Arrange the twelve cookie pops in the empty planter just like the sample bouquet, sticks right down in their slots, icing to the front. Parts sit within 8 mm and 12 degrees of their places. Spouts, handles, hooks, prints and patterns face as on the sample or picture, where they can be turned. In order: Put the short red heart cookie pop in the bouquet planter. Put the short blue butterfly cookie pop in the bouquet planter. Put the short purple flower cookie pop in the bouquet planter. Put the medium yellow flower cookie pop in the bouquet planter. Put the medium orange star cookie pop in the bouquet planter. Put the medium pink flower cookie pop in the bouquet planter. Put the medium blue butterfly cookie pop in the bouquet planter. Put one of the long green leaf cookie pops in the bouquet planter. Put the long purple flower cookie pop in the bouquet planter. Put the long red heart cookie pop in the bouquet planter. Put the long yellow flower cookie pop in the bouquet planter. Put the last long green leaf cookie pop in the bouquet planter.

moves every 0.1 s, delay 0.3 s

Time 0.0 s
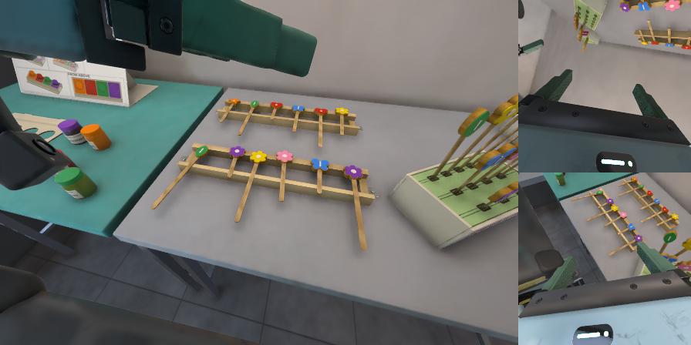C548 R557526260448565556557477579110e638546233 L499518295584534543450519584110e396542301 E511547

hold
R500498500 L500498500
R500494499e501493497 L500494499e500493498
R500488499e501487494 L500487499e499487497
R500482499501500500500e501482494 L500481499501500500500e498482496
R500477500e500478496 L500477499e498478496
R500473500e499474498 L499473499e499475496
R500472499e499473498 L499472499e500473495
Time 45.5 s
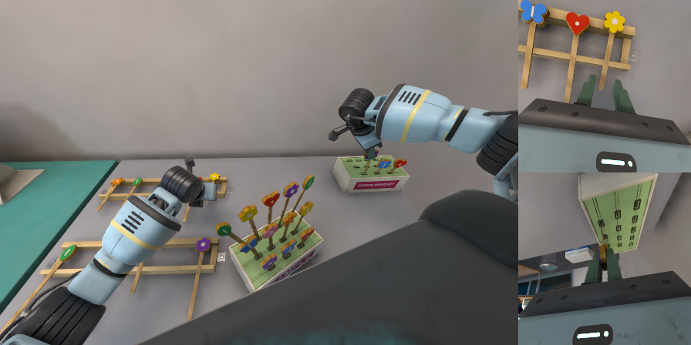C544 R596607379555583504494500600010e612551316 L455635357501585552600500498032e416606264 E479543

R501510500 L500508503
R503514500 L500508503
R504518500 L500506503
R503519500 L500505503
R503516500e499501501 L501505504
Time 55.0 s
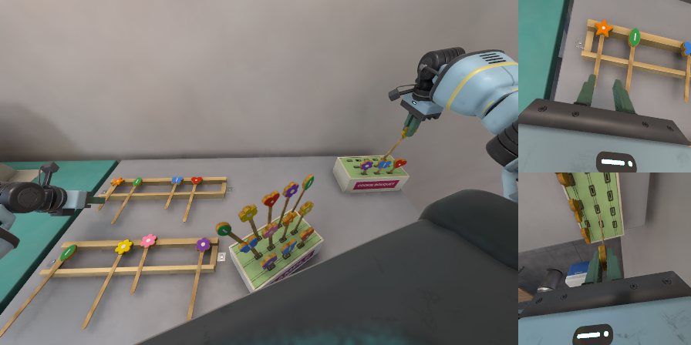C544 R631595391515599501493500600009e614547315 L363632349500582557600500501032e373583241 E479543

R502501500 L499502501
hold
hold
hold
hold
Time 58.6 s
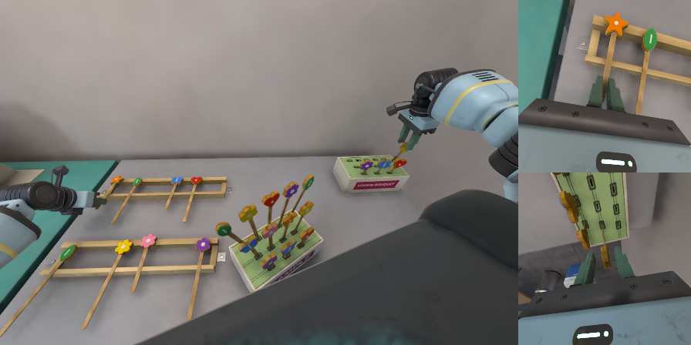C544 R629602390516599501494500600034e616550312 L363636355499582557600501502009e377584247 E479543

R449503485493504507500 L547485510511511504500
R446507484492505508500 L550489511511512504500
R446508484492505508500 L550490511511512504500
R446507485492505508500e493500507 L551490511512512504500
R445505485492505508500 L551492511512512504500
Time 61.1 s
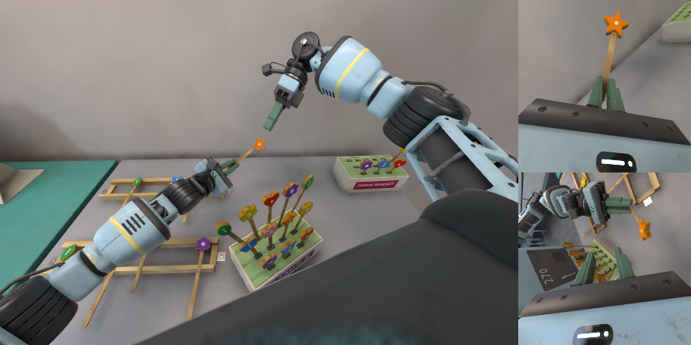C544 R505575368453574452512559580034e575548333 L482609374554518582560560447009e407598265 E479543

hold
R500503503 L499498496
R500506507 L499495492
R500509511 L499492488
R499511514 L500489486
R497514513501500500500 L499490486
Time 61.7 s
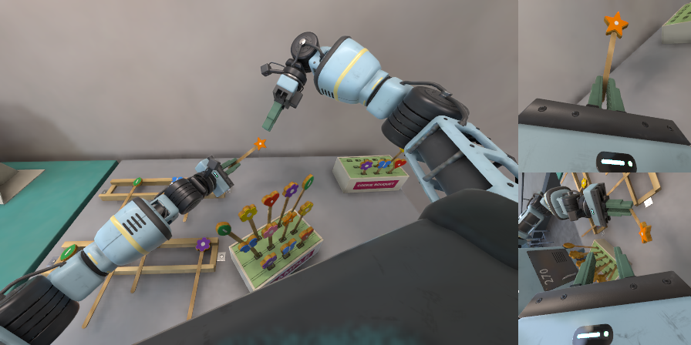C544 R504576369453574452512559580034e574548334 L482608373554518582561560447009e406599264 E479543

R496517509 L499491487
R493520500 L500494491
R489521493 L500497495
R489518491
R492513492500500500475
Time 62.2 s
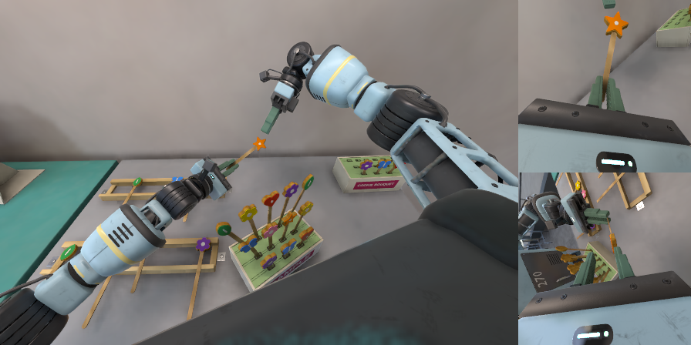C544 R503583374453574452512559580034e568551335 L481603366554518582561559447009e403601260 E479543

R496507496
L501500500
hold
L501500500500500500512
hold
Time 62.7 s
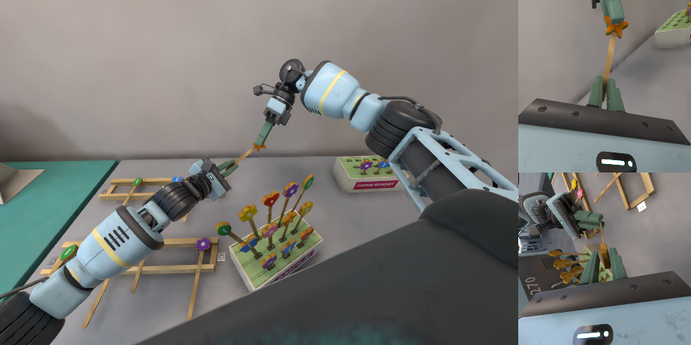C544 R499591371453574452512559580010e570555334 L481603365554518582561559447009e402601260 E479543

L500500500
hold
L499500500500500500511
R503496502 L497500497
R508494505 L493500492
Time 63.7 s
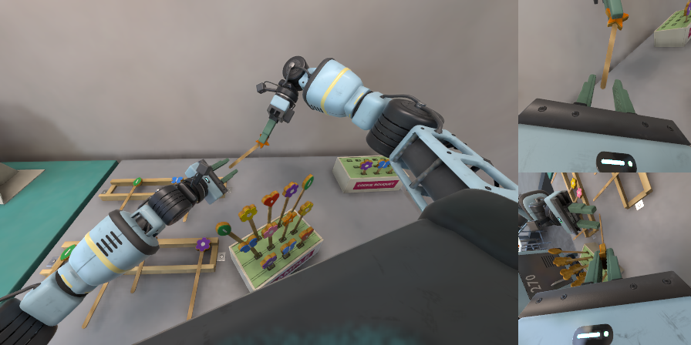C544 R503589373454575452512558580010e570553334 L478603361553519583562558447032e399602257 E479543

R557512510509493489500e525492494 L467514467482484496500
R557509510509494489500 L467515466482484496500
R557505510509494488500 L468514466483483495500
R558504510508493488500 L469516464482483495500
R558500511508493488500 L470515463482484496500
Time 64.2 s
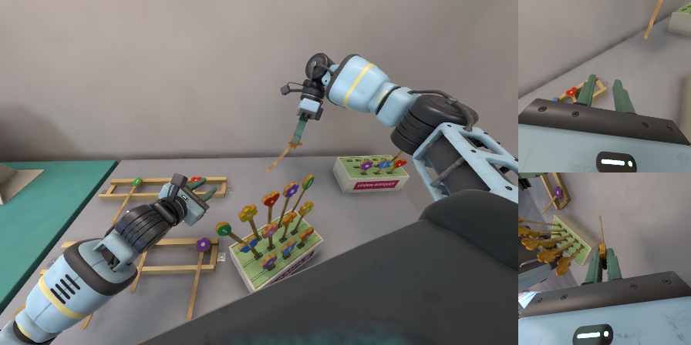C544 R534594378475589461511542590010e585549331 L460610343532542585579538452032e392609240 E479543

R557496511509494488500 L470514463482484496500
R557494510509494488500 L471514462482483496500
R557493509509493489500 L472514461482483495500
R557492509509493489500 L472514460482484495500
R557492509509493488500 L473515460482484496500
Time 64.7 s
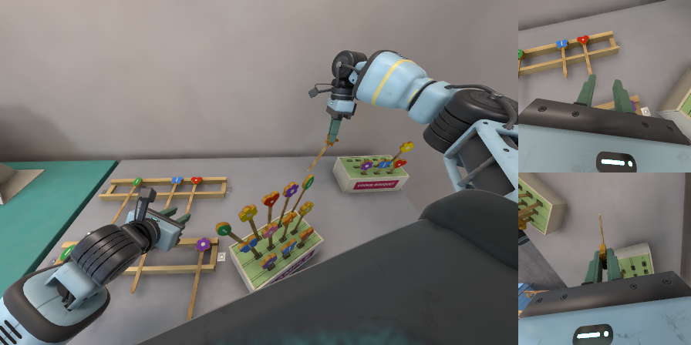C544 R566594384500597475507525597010e596546326 L443617323511566574594517470032e387610229 E479543

R557494508509494488500 L474514460482483496500
R557498507509494489500 L475514461483484496500
R556502505508494489500 L477514463484486496500
R548506503506495492500 L481515470487489497500
R537508501504497495500 L486516479491492498500
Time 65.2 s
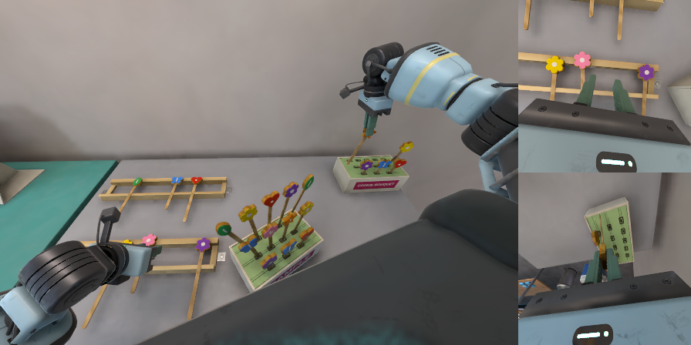C544 R594591389520598491499509600010e606544320 L430624303499585553600505494032e384609221 E479543

R524509500 L491514489495495499500
R514507500 L496511497
R506504500 L499506501
Re501496498
R500500500
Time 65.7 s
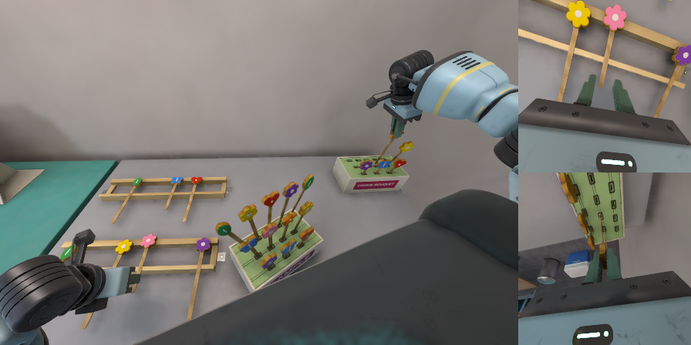C544 R617594390532595503493500600010e615546313 L421632289496594534599500512032e381608212 E479543

L500500500
hold
L500501500
R500502501 L500504502
R501504501 L499508503
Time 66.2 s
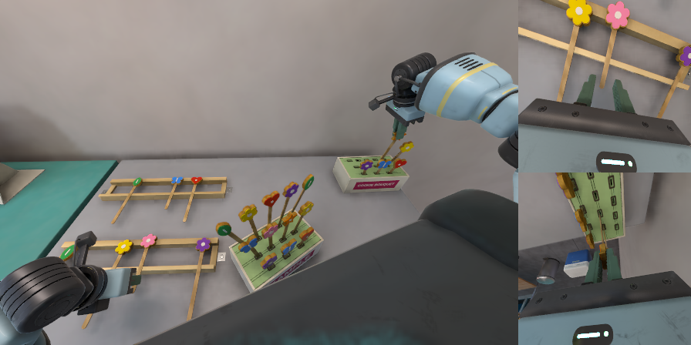C544 R619595390532595503493500600010e616546313 L420633289495594534599500512032e381608212 E479543

R500507500 L499510504
R499511500 L500509504
R499516500 L500508503
R499519500 L500508503
R498519499 L500507502
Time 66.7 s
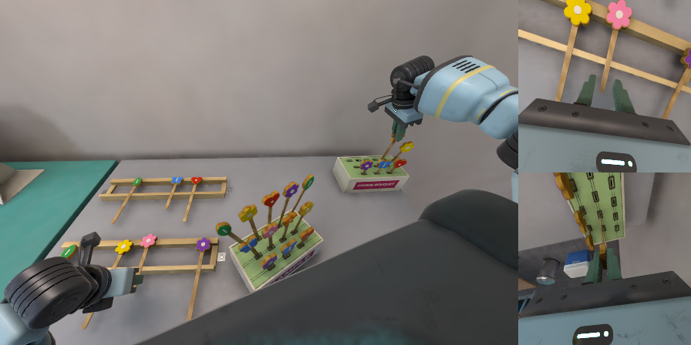C544 R619597390532595502493500600010e616546313 L420637291495594534599500512032e381609211 E479543

R498517499 L500506502
R499512500 L500505502
R500507500 L500504502
R500505499
L500501500
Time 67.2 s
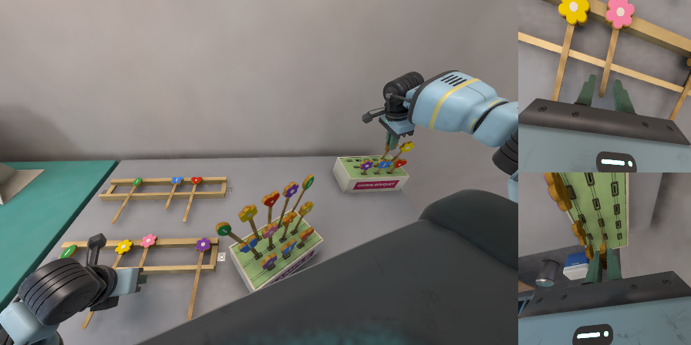C544 R618607390533595503493500600010e616549313 L420641292495594534599500512032e383610211 E479543

hold
hold
R500500500500500500500
hold
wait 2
R500500500500500500524 L500500500500500500477
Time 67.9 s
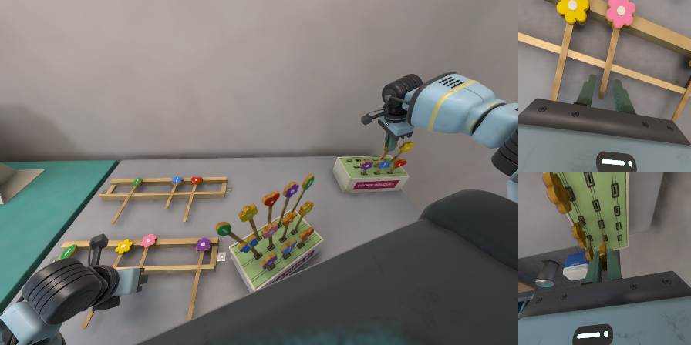C544 R618607390533594503493499600010e616550313 L420641292496594534599500512032e383610211 E479543

hold
hold
hold
hold
R499497500 L500497500
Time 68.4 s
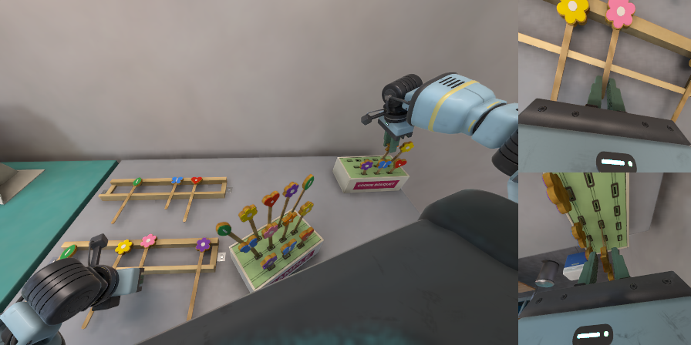C544 R618607390533594503493499600032e616550313 L420641292495594534599500512009e383610211 E479543

R497494499499500500500 L500493500
R492487498 L501486502500501500500
R485480498499500501500 L504480506501502500500
R473481495498502503500 L509478515505505502500
R461490491495504506500 L515480526508509503500
R452498488493505509500 L520484535510512504500
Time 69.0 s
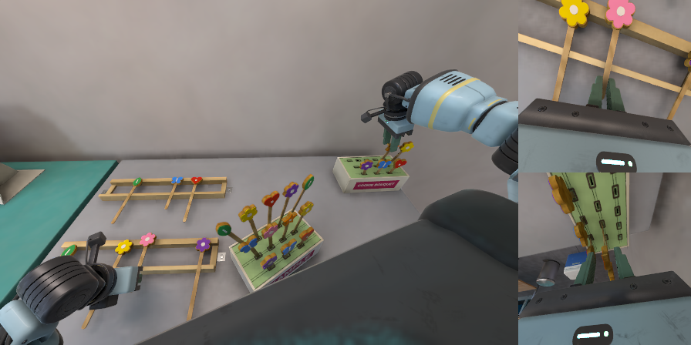C544 R615603389532595502493500600034e615548313 L421637293496594534599500511009e382610214 E479543

R448504487492505510500 L523487540512514505500
R447507487492506510500 L525489542513514506500
R446507487491506511500 L526491542514514506500
R446505487491506511500e484501511 L526492542514514505500
R446503487492506511500e484500511 L526492541513514505500
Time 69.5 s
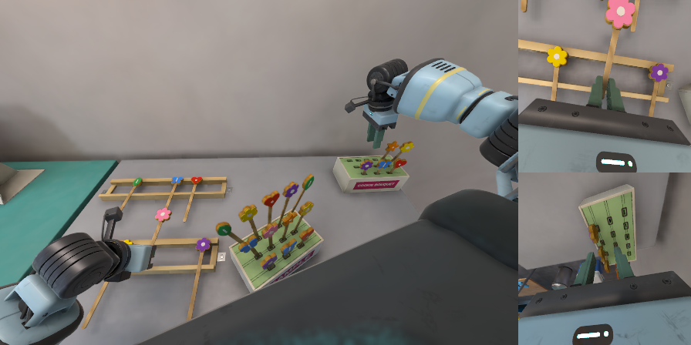C544 R592600384519598490500510599034e609548318 L430628310498586551599507492009e387611228 E479543

R446498488492506511500 L527492541513515505500
R446494489492506511500 L528492541513515505500
R446491489491507511500 L528492540513514505500
R447486490491506511500 L529491540513514505500
R449481491492506511500 L530491539514515505500
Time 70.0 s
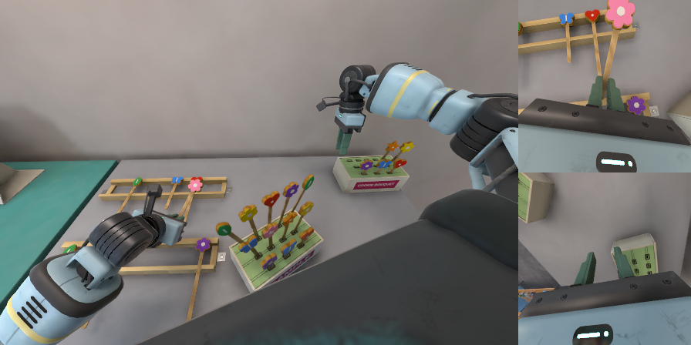C544 R565601378500597475507525597034e602548323 L443623330505573568594520471009e393611238 E479543

R450478492492506511500 L530490538514515505500
R451476492492506511500 L530490537513514505500
R451474492492506511500 L531489537513514505500e513488525
R453472493492506510500 L531488535513514505500
R455471494492506510500e479493506 L530488532512513505500
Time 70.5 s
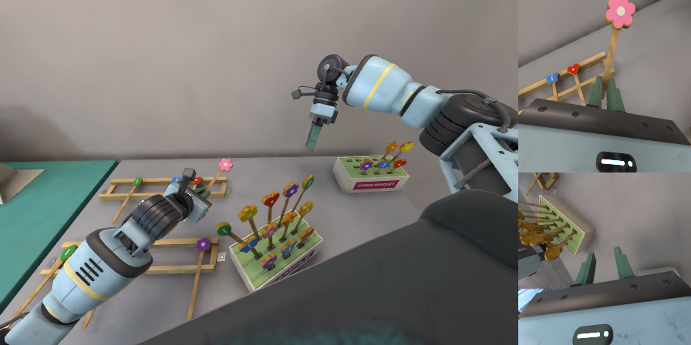C544 R536593372477590462512541590034e591549329 L460618352519555581580539455009e401609251 E479543

R460474495493505509500 L526489526510511504500
R467479496495504507500 L522490520507508503500
R477487496497502504500 L515493512504504501500
R486493497499501502500 L510494506
R494498498 L505497502
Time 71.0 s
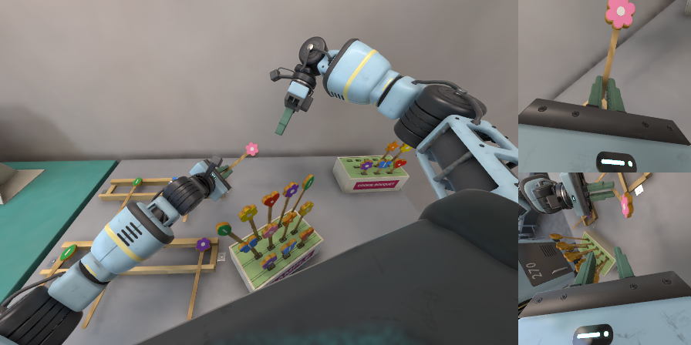C544 R510577369456576453512557581034e578547333 L477612371536538585563558448009e410600265 E479543

R498500499 L502498501
hold
hold
R500503503 L499498496
R500506507 L499495492
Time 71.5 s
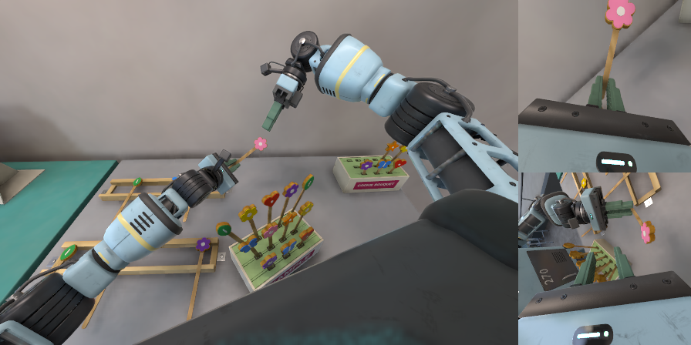C544 R504575368453574452512559580034e576546333 L481609374537537585561559448009e412600267 E479543

R500509512 L499492488500501500500
R500512514 L500490485
R498515513 L499490485
R496517509 L499491486
R492520501 L500493491
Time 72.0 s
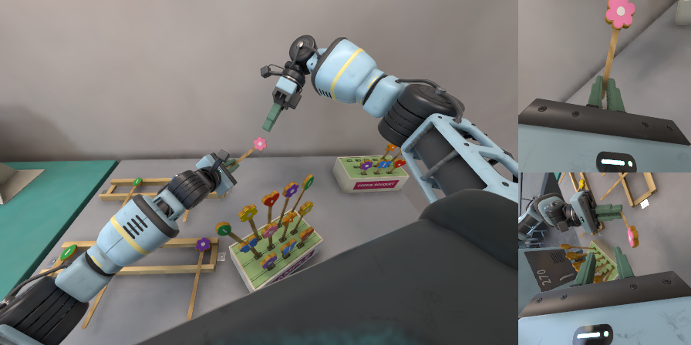C544 R504578371453574452512559580034e573547334 L481607370538537585561559447009e410600266 E479543

R489521494 L500496496
R489518491
R492513492500500500475
R496507495
L500500499
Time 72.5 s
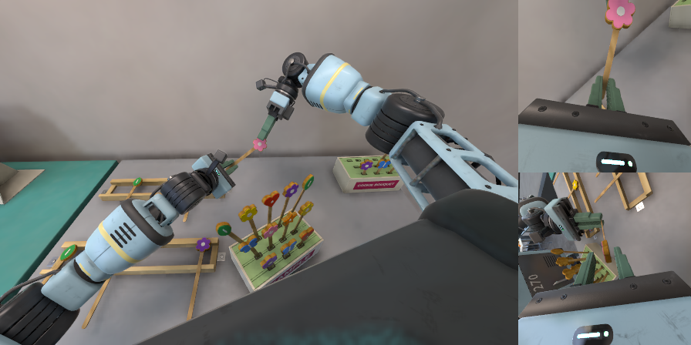C544 R500589372453574452511559580034e569552334 L480603364538537585561559447009e407601263 E479543

R500500500
L501500500500500500512
hold
L500500500
hold
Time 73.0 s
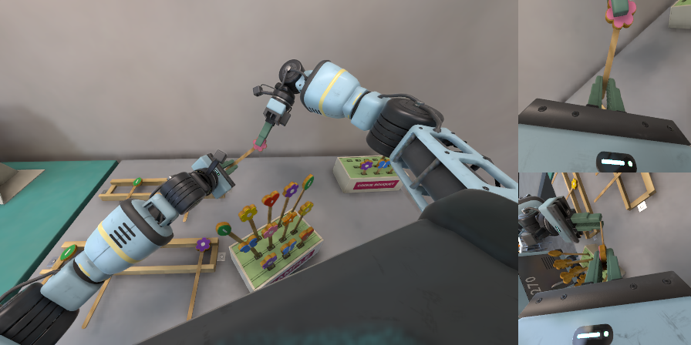C544 R499591370453574452511559580009e569553334 L480603364538537585561559447010e407601263 E479543

L499500499500500500511
R503497502 L498499497
R508494505 L495499493
R518496507502499498500 L489500488498498499500
R529501508504497494500 L483501485497496498500
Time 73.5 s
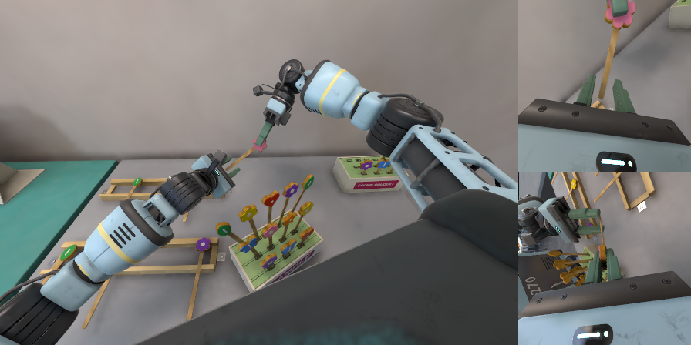C544 R499590371453574452511559580009e569553334 L480603364538537585561559447032e407601263 E479543

R542507508506495489500 L478504486494493497500
R551512508508493485500 L473508489491489495500
R555515508510491484500 L469513493489486494500
R557514508510491483500 L465517495487485493500
R557509509510491483500e522489494 L464518496487484492500
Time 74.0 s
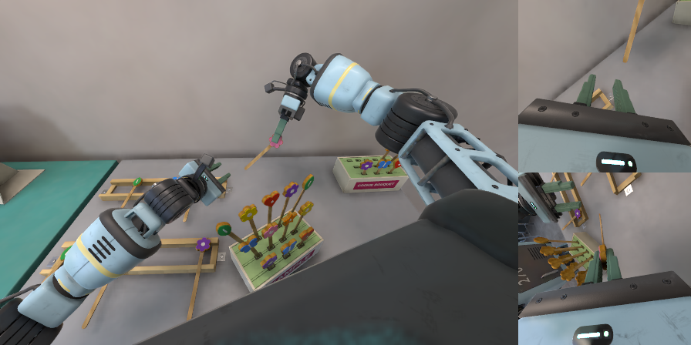C544 R517592375468584456513550586009e575550334 L470604357531543585569551449032e401603257 E479543

R557505510510491483500e522488493 L463518497487484492500e494500494
R557500510510491483500 L463519497486484493500
R557496510510491483500 L464517497486484493500
R556495511510492483500 L464519496486484493500
R556493511510492483500 L464518496487484493500
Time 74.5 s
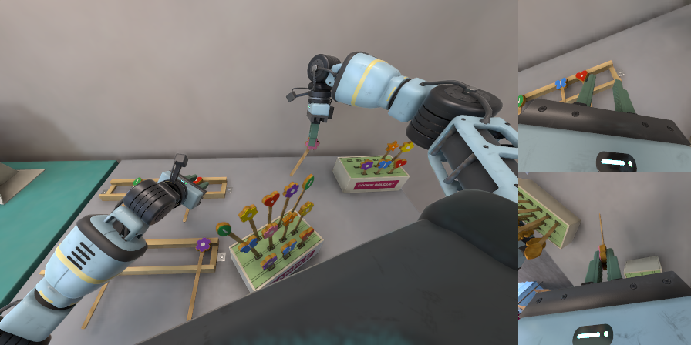C544 R546596379499595469511531595009e585546331 L452613355515558580587531461032e399605253 E479543

R556491511511491483500 L464518496487484492500
R556493511510491483500 L465518496487484492500
R555496510509492484500 L468517496487485493500
R553499509508493486500 L471517497488486494500
R545504506505495492500 L477517499491489496500
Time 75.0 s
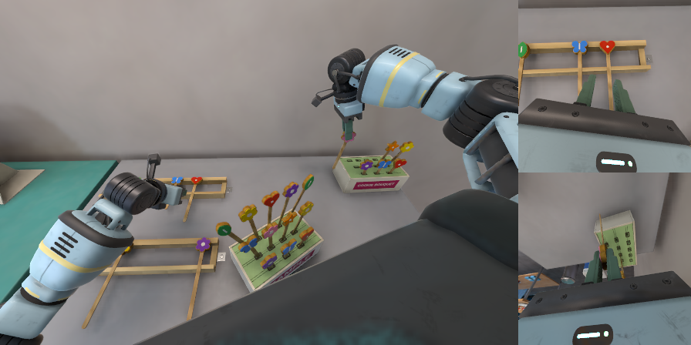C544 R580592386536593493499508600009e600542324 L431624353502577563599509486032e397605252 E479543

R535507503502498497500 L483518501494493497500
R524507501e509500493 L490514503497496498500
R514506501 L496510503
L499505502
hold
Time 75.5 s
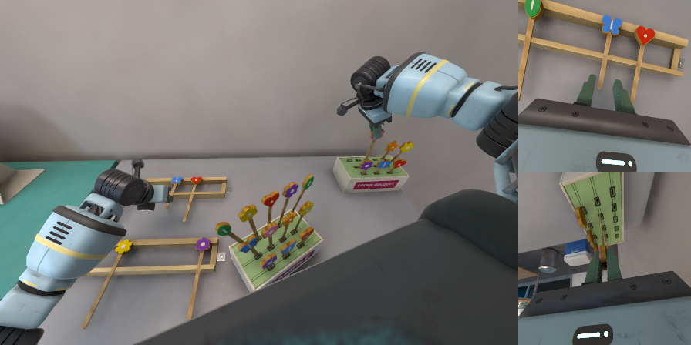C544 R601594389548588503493500600009e608543318 L420633352499586551600500503032e397604253 E479543

hold
hold
R500501501 L500503502
R500503501 L500507504
R501507501 L500508505
R501511500 L500507505
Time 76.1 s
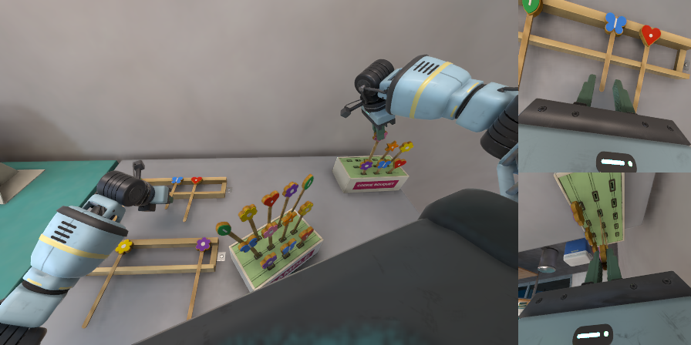C544 R603595389548588503493500600009e609543318 L419635353498586551600500504032e398604253 E479543

R502516499 L500507504
R502519500 L500507504
R502519500 L499507503
R501517500 L500505503
R501512499 L500504503
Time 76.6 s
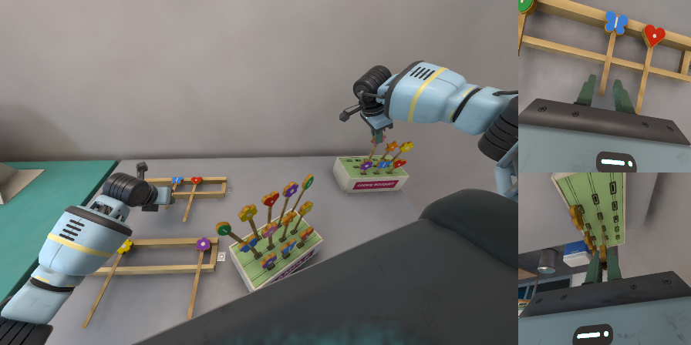C544 R603600389548588503493500600009e609545318 L419638356498586551600500503032e399605254 E479543

R501507499 L500503502
R500504500
L500501500
hold
hold
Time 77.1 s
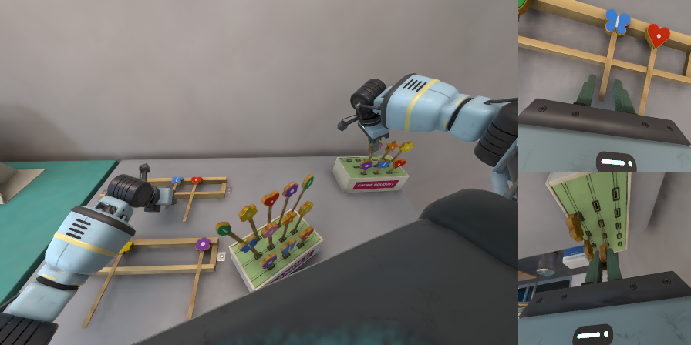C544 R604607390548587504493500600009e609547318 L419641358498586551600500503032e401605255 E479543

hold
hold
hold
L501499502
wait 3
R500501501500500500500
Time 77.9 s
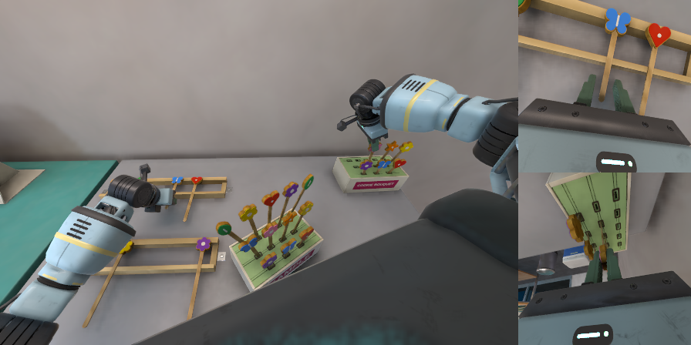C544 R604607390549587504493500600009e609547319 L419641358498586551600500503032e401605255 E479543

hold
hold
R501501500
R500500500
L500500500
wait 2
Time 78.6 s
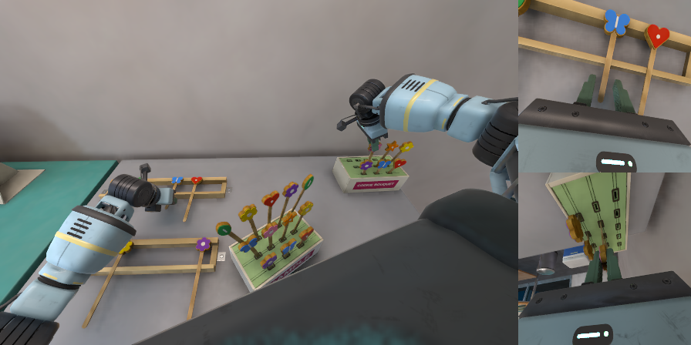C544 R604607390549587504493500600009e609547318 L419641358498586551600500503032e401605255 E479543

hold
R500500500500500500525 L500500500500500500476
hold
hold
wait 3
R499499500 L500498499
